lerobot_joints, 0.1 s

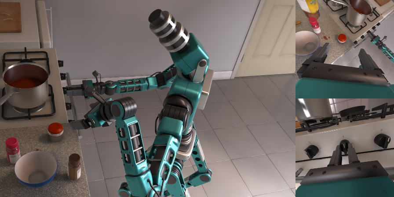R joints 24 22 -43 85 -66 -3 -82, 598 -49 832, 84 55 0, 55 -83 2, 23. L joints -5 70 58 133 -83 95 22, 341 354 1112, 70 -26 -66, -26 -96 10, 94. Torso joints 139. Camera 17 1126 1910, 12 -76 -63, -95 -28 15
{"right_j1.pos": 24.3, "right_j2.pos": 22.4, "right_j3.pos": -42.9, "right_j4.pos": 84.9, "right_j5.pos": -66.0, "right_j6.pos": -3.0, "right_j7.pos": -82.5, "right_grip.pos": 24, "left_j1.pos": -5.2, "left_j2.pos": 69.7, "left_j3.pos": 57.9, "left_j4.pos": 133.5, "left_j5.pos": -82.7, "left_j6.pos": 94.9, "left_j7.pos": 21.8, "left_grip.pos": 100, "t1.pos": 139.0}

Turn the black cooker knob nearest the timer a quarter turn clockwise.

{"right_j1.pos": 24.1, "right_j2.pos": 22.3, "right_j3.pos": -42.5, "right_j4.pos": 85.0, "right_j5.pos": -66.3, "right_j6.pos": -2.9, "right_j7.pos": -82.5, "right_grip.pos": 30, "left_j1.pos": -5.2, "left_j2.pos": 69.7, "left_j3.pos": 57.9, "left_j4.pos": 133.5, "left_j5.pos": -82.7, "left_j6.pos": 94.9, "left_j7.pos": 21.8, "left_grip.pos": 100, "t1.pos": 139.0}
